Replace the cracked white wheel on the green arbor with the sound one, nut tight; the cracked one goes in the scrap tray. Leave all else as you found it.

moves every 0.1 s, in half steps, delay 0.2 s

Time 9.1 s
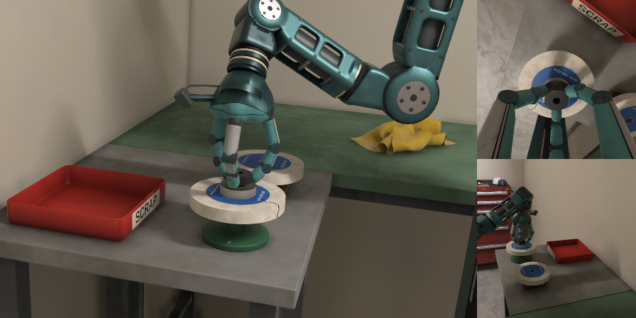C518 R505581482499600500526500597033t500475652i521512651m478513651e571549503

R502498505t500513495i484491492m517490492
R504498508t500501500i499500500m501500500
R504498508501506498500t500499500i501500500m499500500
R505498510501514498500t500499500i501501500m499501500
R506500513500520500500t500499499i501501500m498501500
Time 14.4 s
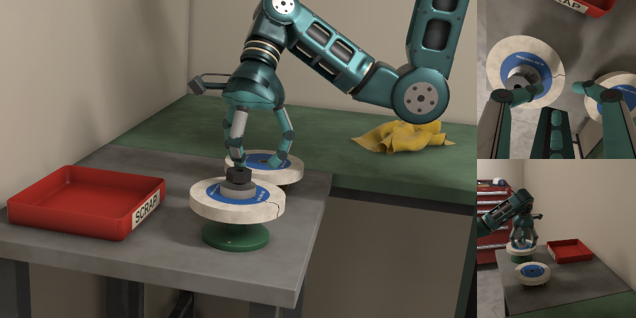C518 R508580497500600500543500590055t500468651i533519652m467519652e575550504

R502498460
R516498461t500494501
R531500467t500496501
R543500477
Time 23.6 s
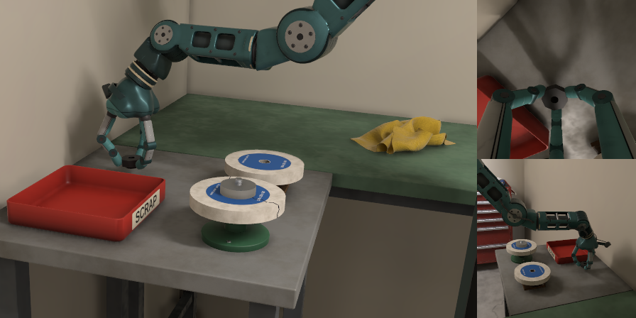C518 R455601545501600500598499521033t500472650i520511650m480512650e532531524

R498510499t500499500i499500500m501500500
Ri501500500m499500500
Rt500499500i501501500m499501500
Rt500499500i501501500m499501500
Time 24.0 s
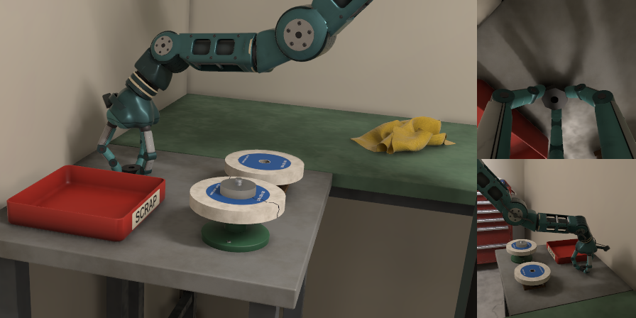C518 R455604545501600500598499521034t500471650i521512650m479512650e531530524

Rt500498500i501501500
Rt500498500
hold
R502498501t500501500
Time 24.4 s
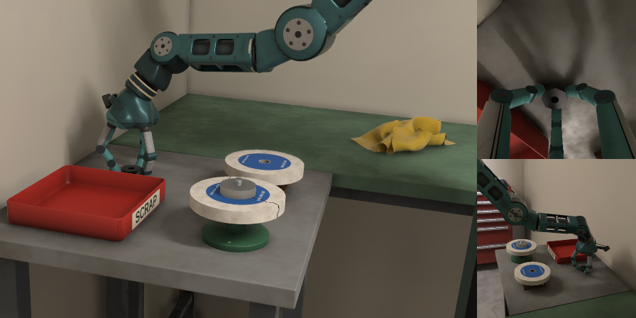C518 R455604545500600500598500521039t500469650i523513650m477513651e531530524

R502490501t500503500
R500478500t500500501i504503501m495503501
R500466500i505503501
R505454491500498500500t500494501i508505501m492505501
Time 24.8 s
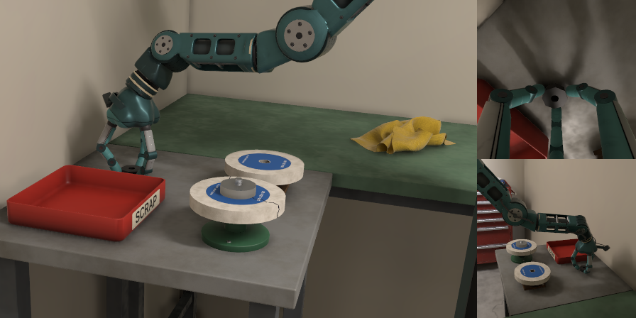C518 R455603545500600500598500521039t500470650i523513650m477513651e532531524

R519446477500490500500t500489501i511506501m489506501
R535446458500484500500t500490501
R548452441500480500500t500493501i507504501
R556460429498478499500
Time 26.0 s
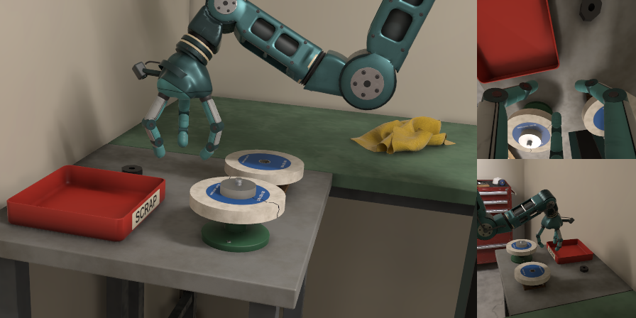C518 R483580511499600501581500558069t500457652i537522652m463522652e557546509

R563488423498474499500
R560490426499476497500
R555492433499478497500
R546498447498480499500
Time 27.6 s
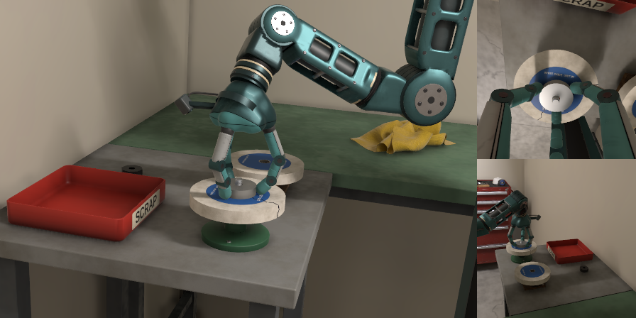C518 R506585483500600500557500582052t500465652i530517652m470517652e578550503

R500492500t500526489m529483484
R500482500
R499470502
R499458502
R494460511500506500500
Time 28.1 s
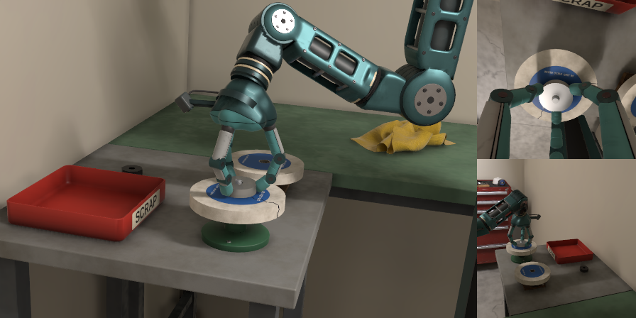C518 R506584483500600500557500582047t500468651i527516651m473516651e577550503

R486474525500514500500
R476490549500522500500
R463504570500526500500
R455514586500530500500
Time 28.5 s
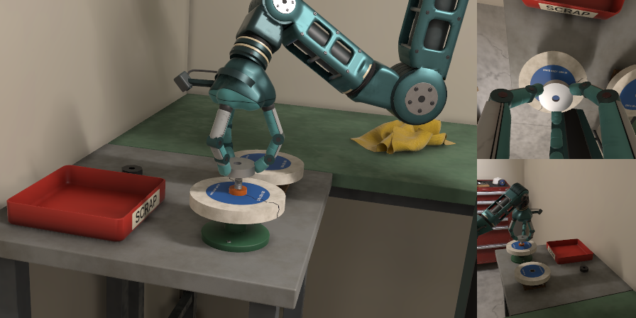C518 R504577485500600500561500579047t500468651i527516651m473516651e574550503

R453518591500532500500
R453520591500534500500
R454522590502534501500
R455524588502534501500
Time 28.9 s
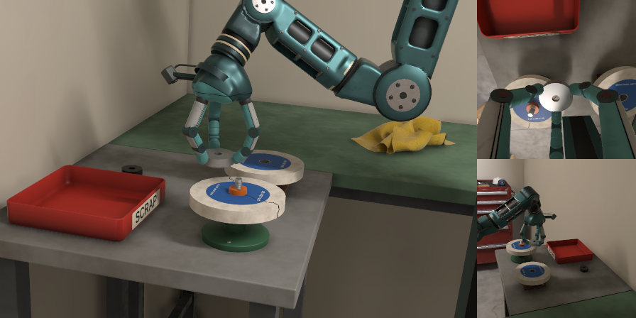C518 R494580504500600499578500562047t500468651i527516651m473516651e567549506

R455526588502534501500t500524490i471482483
R455532588502534501500i471482483m528483485
R458538585502532501500i471482483
R462548573502528501500i471482484
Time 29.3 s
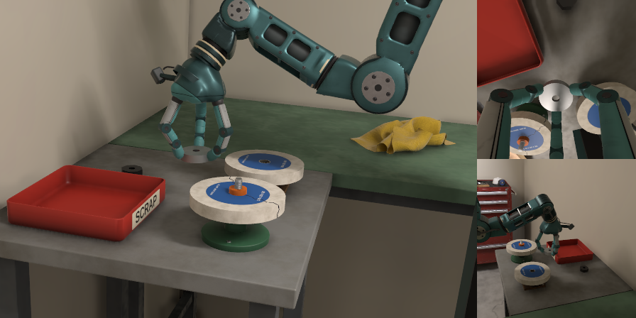C518 R486585521500600499590500543047t500468651i527516651m473516651e561547510

R471556555502524501500i471482484
R483556534502518501500i471481484
R493546512i471481484
R498534499i471481484m528483485
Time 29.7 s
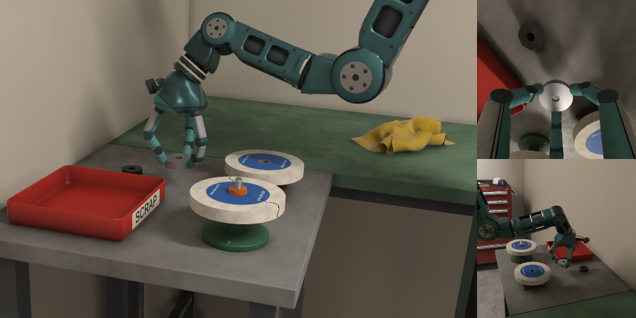C518 R478595537501600499597499523047t500468651i527516651m473516651e555545515

R501524496i471481484m528483485
R501516498t500513496i484490494m515491494
R500510500t500499500i499500500m501500500
Ri501500500m499500500
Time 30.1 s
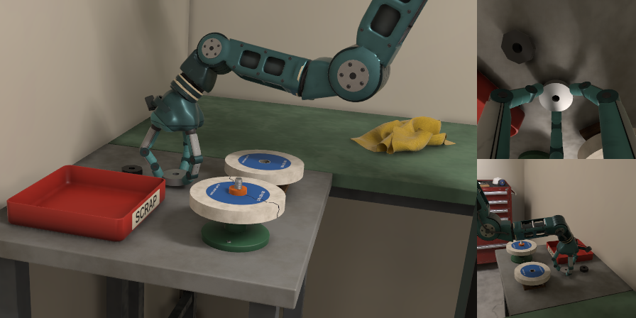C518 R477603539501600500598499520047t500468651i527516651m473516651e554545515

Rt500499500i501500500m499501500
R501502498t500499500i501500500m499501500
Rt500498500i501501500m498501500
Rt500493500i506504500m494504500
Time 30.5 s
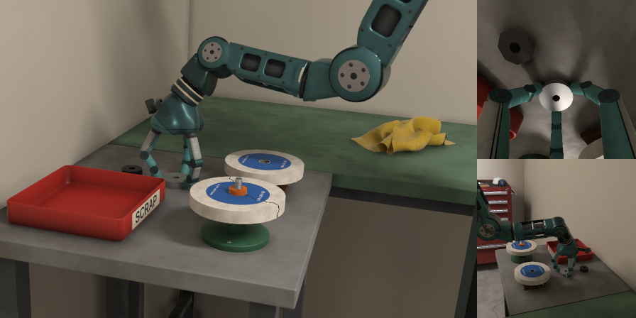C518 R477604539500600500598500520052t500466651i530517652m471517651e555545515

Rt500492501i507504500
Rt500495501m495503501
Ri502501500
R500494500
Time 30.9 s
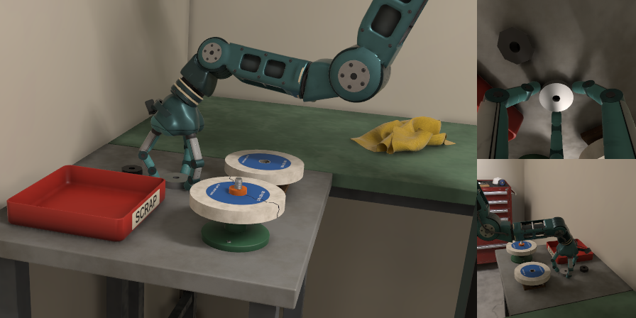C518 R477604538500600500598500520063t500460652i534520652m466520652e555545515

R499486502
R500472500
R501456498t500499500i501501500m499501500
R506432489500492500500
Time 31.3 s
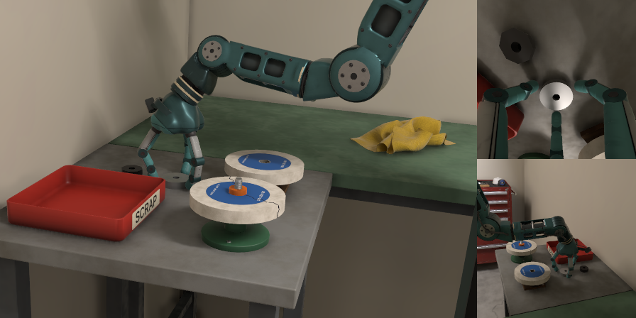C518 R477602539500600500598500520067t500458652i536521652m464521652e555545515

R514416475500484500500
R524418453498478499500
R533430433498476499500
R540446421500474500500
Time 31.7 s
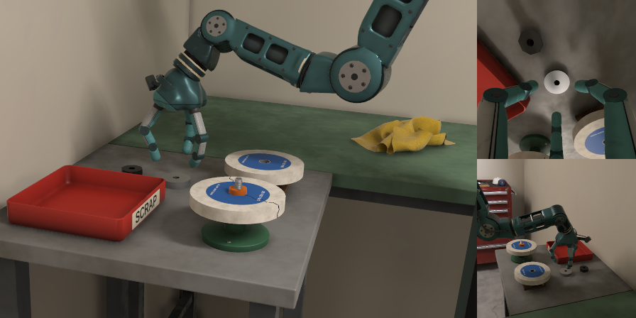C518 R478590536500600501597500525069t500457652i537521652m463521652e555545515

R545460412501472498500
R547474409499470497500
R546482406498470499500
R548488405498470499500
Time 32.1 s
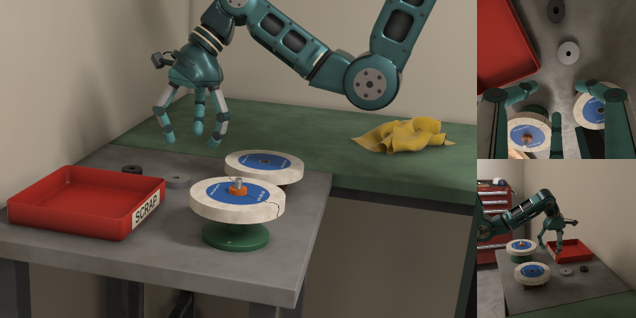C518 R488576518500600501589500546069t500457652i537522652m463521652e562547509

R548490405499470497500
R547494409499470497500
R542500415498470499500
R535508430498472499500
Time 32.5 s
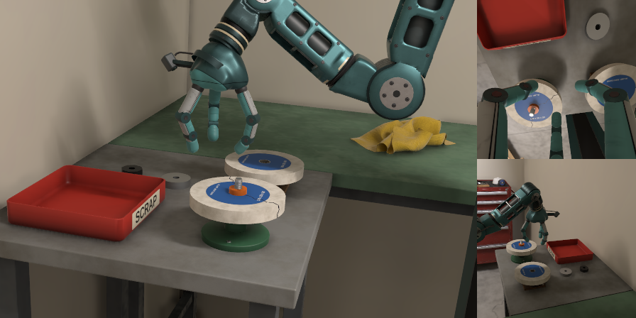C518 R497574500500600501578500562069t500457652i537522652m463521652e568549505

R528514447498476499500
R517516466498478499500
R508516484498482499500
R501510496500490500500
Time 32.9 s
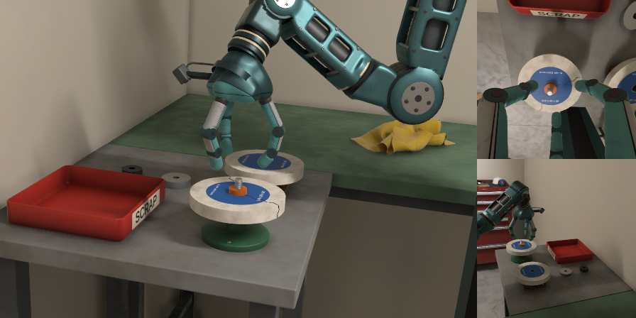C518 R505575485500600501564500577069t500457652i537522652m463521652e573550503

R500504500500496500500
hold
hold
Rt500499500
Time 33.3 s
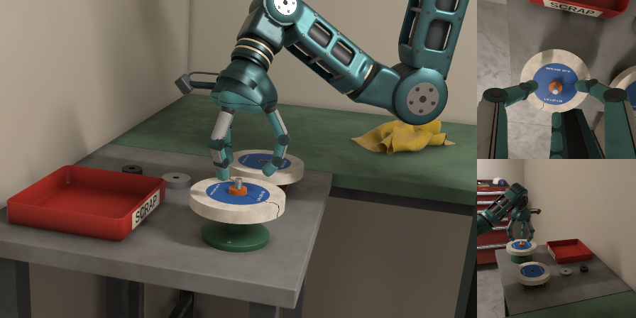C518 R506578483500600500557500582069t500457652i537522652m463521652e574550503

Rt500494502i505503502m494503502
Rt500484503i517510503m483510503
Rt500471502i528516502m473516501
Rt500469499i529517498m471517498
Rt500476497i520512497m479512497
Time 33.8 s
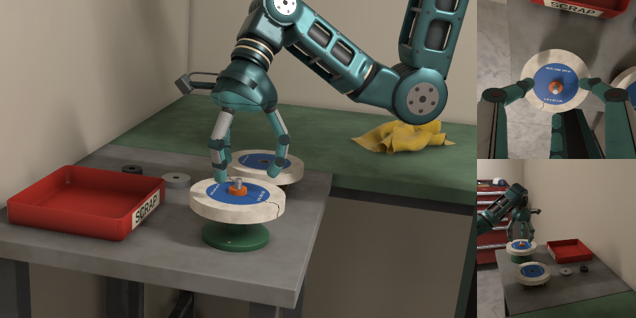C518 R506578483500600500557500582104t500441655i553530655m448530656e574550503

Rt500487498
Rt500494499
hold
hold
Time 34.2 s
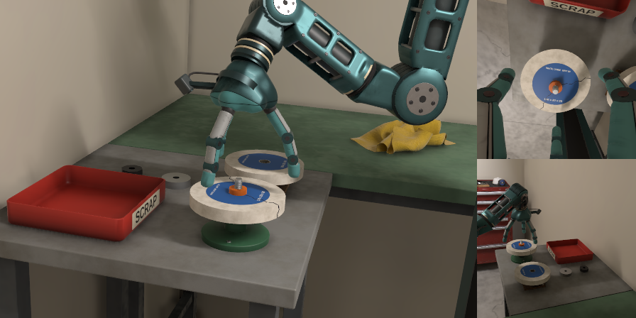C518 R506578483500600500557500582148t500417653i572542653m427542653e574550503

Rt500506500i498499500m502499500
R499502497t500513500i493496500m507496500
Ri490494500m510494500
R500504500t500509499i490494499m509495499
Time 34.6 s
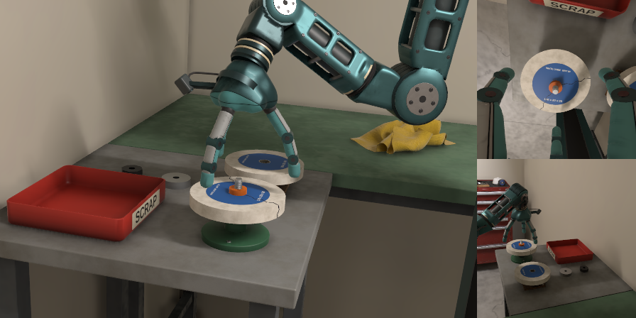C518 R506578483500600500557500582147t500419653i571541653m428541653e574550503

R500506500t500505499i491495499m509495499
R500508500t500505500i490494500m510495500
R500508500t500505500i489494500m511494500
R500510500t500506500i489494500m511494500
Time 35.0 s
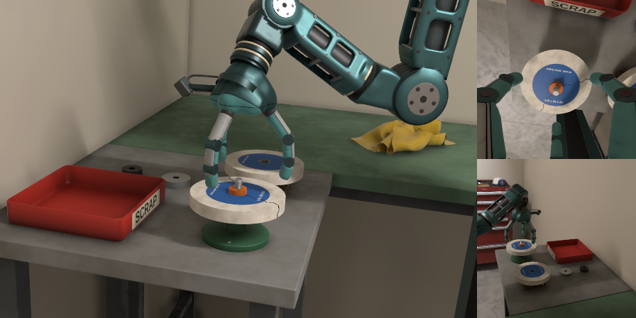C518 R505579482500600500557500582120t500431652i558534652m441534652e574550503

R500514500t500507500i489494500m510494500
R500514500t500508500i489494500m511494500
R502514501t500508500i489494497m511494499
R500516500t500508500i490494493m510494495
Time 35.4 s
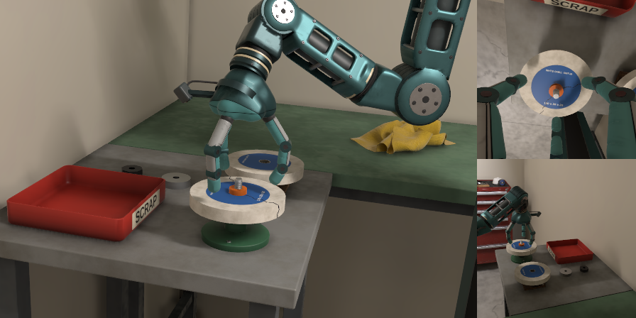C518 R505582482500600500557500582092t500440652i544525652m455526652e576550503

R500516500t500509500i490494488m510494489
R500514500t500510500i489494487m511494486
R500512500t500512495i491495491m510494489
R500512500t500512490i497498495m504498494
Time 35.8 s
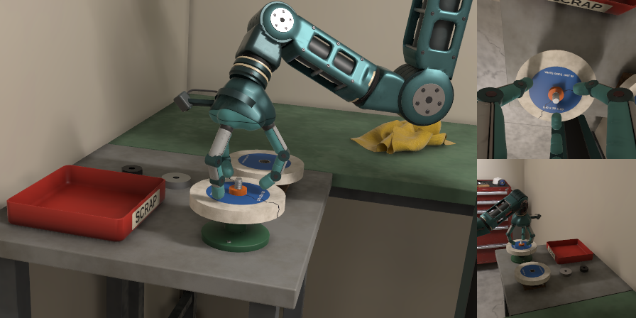C518 R506584482500600500557500582067t500450652i532518643m467519645e577550503

R500510500t500512487i498499499m503498498
R500510500t500511489i499499500
R500508500t500507497i497498499m503498499
R500508500t500502502i492495496m508495496
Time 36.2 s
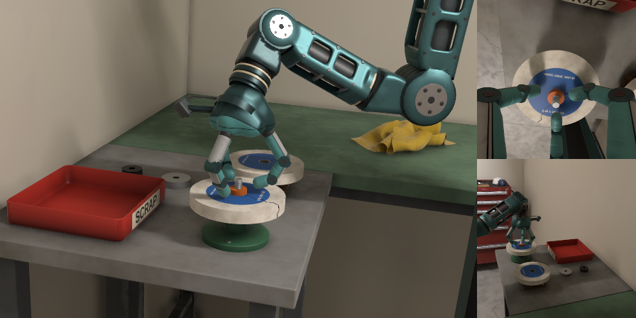C518 R505587482500600500557500582046t500465641i526515636m474515637e578550503

R500506500t500496502i499500500m501500500
R500506500t500500496i502501501
R500506500t500503496
R500506500t500501498i498499500m502499500
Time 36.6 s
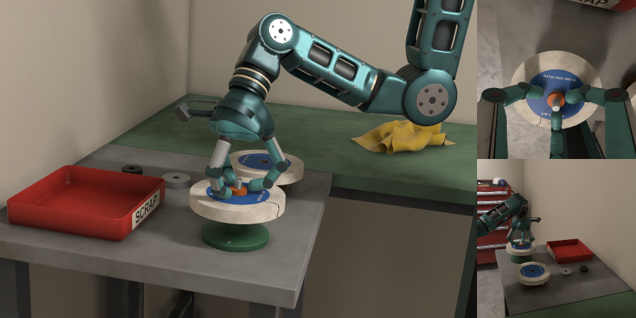C518 R505588482500600500557500582038t500468641i521512635m478512635e578550503

R500504500t500503499i492495497m508496497
R500504500t500507499i496498500m504498500
R500504500t500512499i494496501m506496501
Rt500512500i493496502m507496502
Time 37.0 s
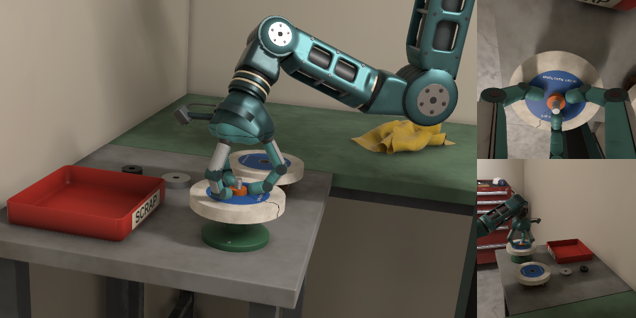C518 R505589482500600500557500582033t500471637i519511635m481511635e578550503

Rt500510501i496498501m499500501
Rt500498498i497498497m503498497
R502502501t500502495i491495492m509495492
R502488501t500506493i486492489m515491489
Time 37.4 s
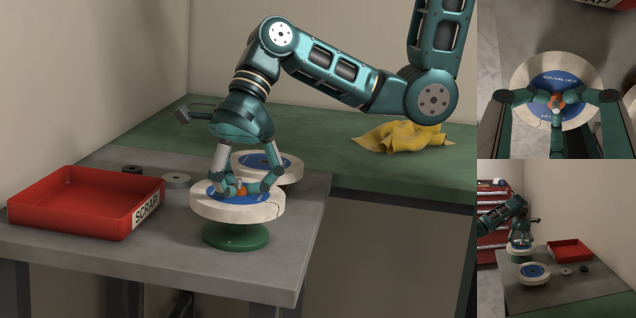C518 R505589482500600500557500582023t500481638i517510638m482511638e579550503

R500468500t500505496i491495494m509495494
R498452499
R499444502i491495494m510494494
R504454518500508500500t500505497i490494493m511494493
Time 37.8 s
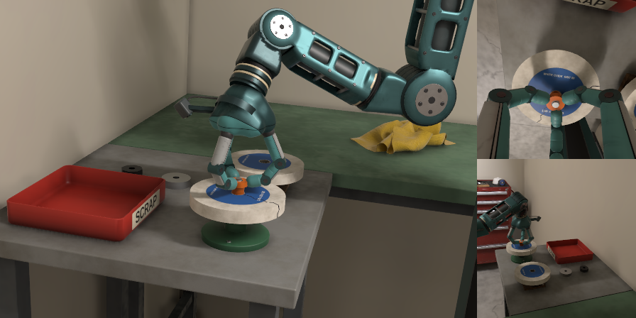C518 R506584483500600500557500582022t500480635i516509635m483510635e577550503

R509472540500518500500
R515488568500524500500t500506497i489494493
R522498589500528500500
R524508601500530500500t500507496i488493492m512493492
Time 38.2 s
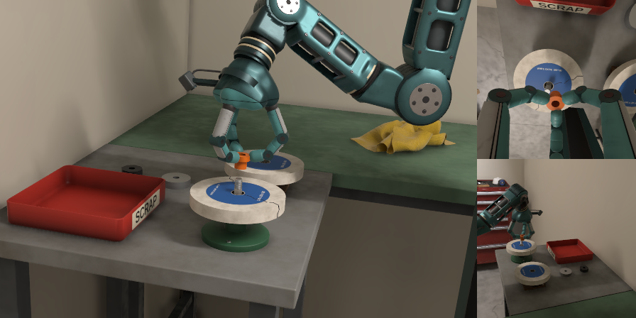C518 R507577488500600500564500577022t500480635i516509635m484509635e576550503

R524514603501532498500i488493491m512492491
R522516602501532498500
R522518600503534499500
R522520596502532501500
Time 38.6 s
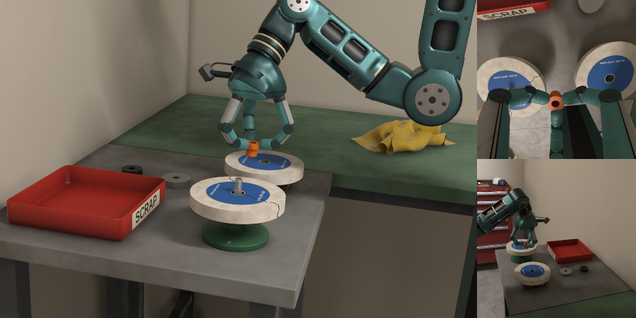C518 R512579509500600499580501561022t500480635i516509635m484509635e582550503

R522522591502532501500
R518522577503530499500
R513522558503528499500
R508520537503526499500
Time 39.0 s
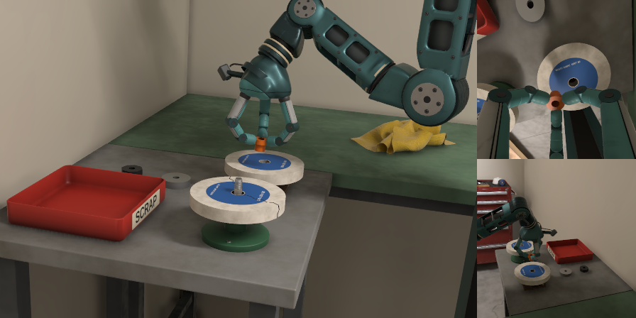C518 R517583531500600499593501538022t500480635i516509635m484509635e583550502

R504516518501522498500
R502508507502512501500
R500502500502504501500
R500500500
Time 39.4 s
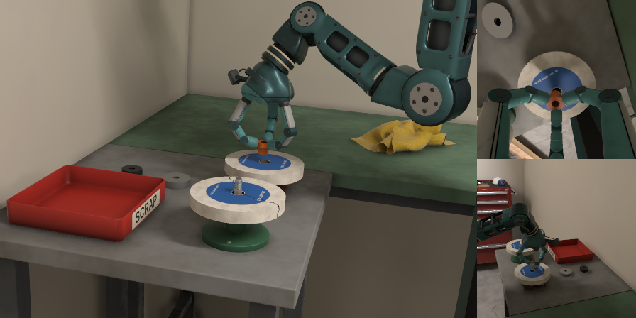C518 R518587536500600499597500524022t500480635i516509635m484509635e584550502

hold
R500502500501500503500
R503506497511500511500
R508512496522502521500
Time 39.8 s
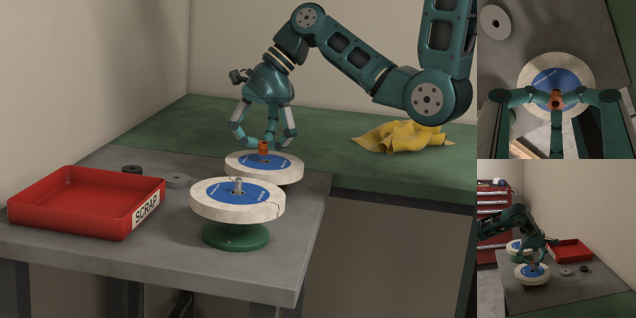C518 R518587536500600500597500523022t500480635i516509635m484509635e584550502

R511514493527502525500i488492491m512492491
R508512495527500525500i488492491m512492491
R504510495519500518500i488492491m512492491
R501508498i488492491m512491491
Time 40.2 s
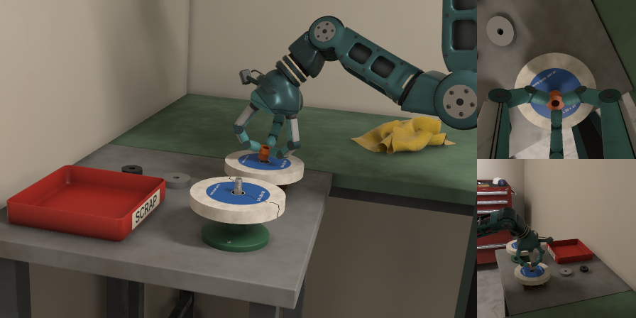C518 R519589536486598515597510523022t500479635i516509635m484509635e594549494

R500506500503500503500i488492491m512491491
R503504499i488492491m512491491
R504500495i488492491m512491491
R504498495499500497500i488492491m512491491
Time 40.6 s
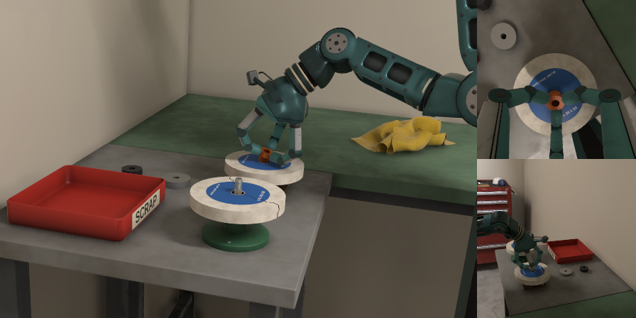C518 R519591536480596522596515524022t500479635i516509635m484509635e601547490

R501500498490500492500i488492491m512491491
R498502499484500486500i488492491m512491491
R497502501481500482500i488492491m512491491
R497502503480500480500i488492491m512491490
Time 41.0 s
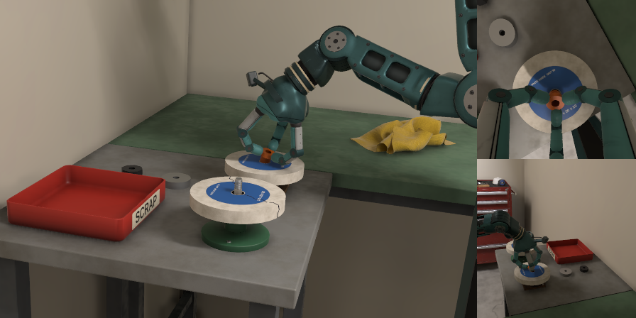C518 R520590535483597518596513523022t500479635i516509635m484509636e600547490

R497502503479500482500i489492491m512491490
R499502504482500485500i489491491m512491490
R499504502489500489500i489491491m511491490
R497506501i489491491m511491490
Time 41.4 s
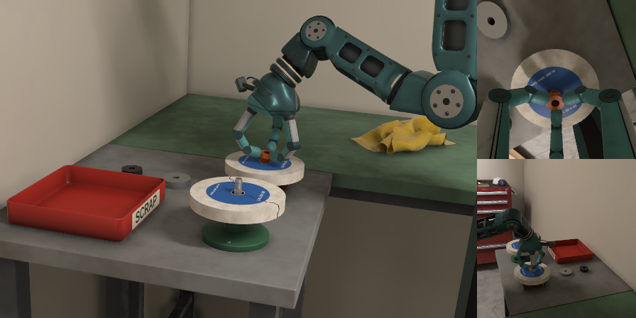C518 R520591535496600503597503522022t500479635i516509635m484509636e590549497

Ri489491491m511491490
R500500500500500500500i489491491m511491490
Rt500507496i489491491m511491490
Ri489491491m511490490
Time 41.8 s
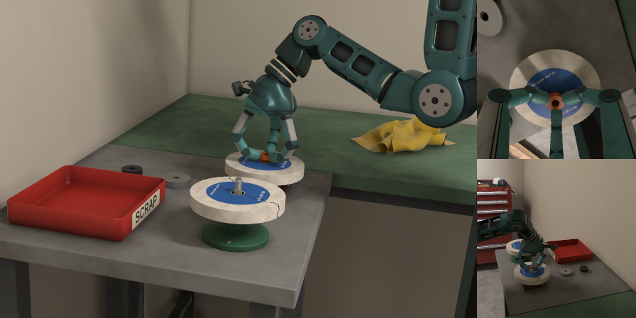C518 R520592535500600500598500522022t500479635i516509635m484509635e587550499

Ri489491491m511490490
R500504500i489491491m511490490
R500508500t500505497i491493494m509492493
R500510500t500502499i497497498m503497498
R500508500t500499500i501500500m499500500
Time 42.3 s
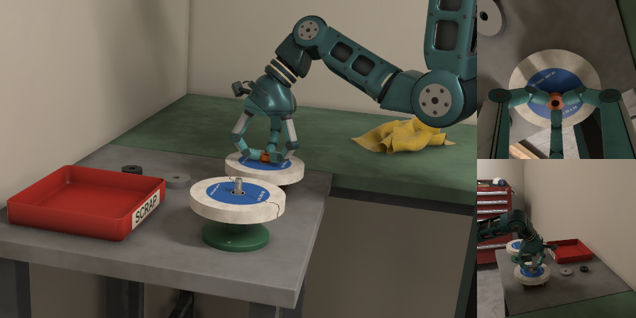C518 R519593536500600500598500522022t500479635i516509635m484509635e587550499

Rt500499500m499501500
Rt500498500i502501500m498501500
Rt500498500i502501500m498501500
Rt500494500i506504500m494503500
